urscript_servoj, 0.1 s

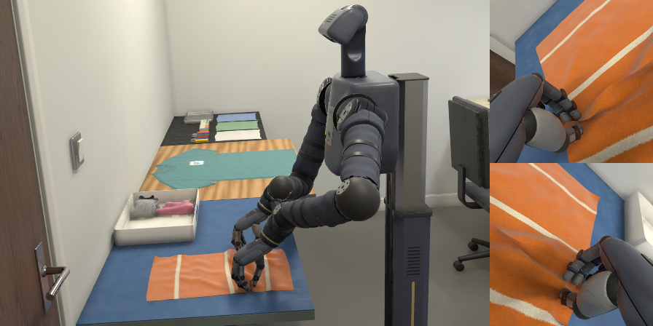R joints 21 8 -69 110 -14 -96 68, 385 50 14, 3 0 -100, 100 0 3, 11, tips 16 34 123, 21 59 125, 4 61 125, -13 56 121, -28 58 109. L joints 33 71 -79 129 6 -58 84, 385 264 15, 2 0 -100, -100 0 -2, 6, tips 15 -36 124, 21 -57 125, 4 -58 125, -12 -52 122, -28 -54 110. Torso joints 731. Base. Camera 372 1731 748, 0 -97 -26, -100 1 -6
servoj([0.3602, 0.1418, -1.2080, 1.9165, -0.2421, -1.6694, 1.1820]) # right
rq_move(226) # right
set_thumb([0.016, 0.034, 0.123]) # right
set_index([0.021, 0.059, 0.125]) # right
set_middle([0.004, 0.061, 0.125]) # right
set_ring([-0.013, 0.056, 0.121]) # right
set_little([-0.028, 0.058, 0.109]) # right
servoj([0.5800, 1.2442, -1.3871, 2.2590, 0.1005, -1.0155, 1.4621]) # left
rq_move(240) # left
set_thumb([0.015, -0.036, 0.124]) # left
set_index([0.021, -0.057, 0.125]) # left
set_middle([0.004, -0.058, 0.125]) # left
set_ring([-0.012, -0.052, 0.122]) # left
set_little([-0.028, -0.054, 0.110]) # left
set_torso([0.731])
set_base([0.000, 0.000, 0.0000])

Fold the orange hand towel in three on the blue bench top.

servoj([0.3585, 0.1428, -1.2094, 1.9108, -0.2409, -1.6656, 1.1832]) # right
rq_move(252) # right
set_thumb([0.016, 0.043, 0.120]) # right
set_index([0.021, 0.054, 0.123]) # right
set_middle([0.004, 0.058, 0.124]) # right
servoj([0.5773, 1.2422, -1.3897, 2.2526, 0.0991, -1.0121, 1.4634]) # left
rq_move(255) # left
set_thumb([0.017, -0.048, 0.120]) # left
set_index([0.020, -0.049, 0.123]) # left
set_middle([0.004, -0.054, 0.124]) # left
set_base([0.000, 0.000, 0.0003])
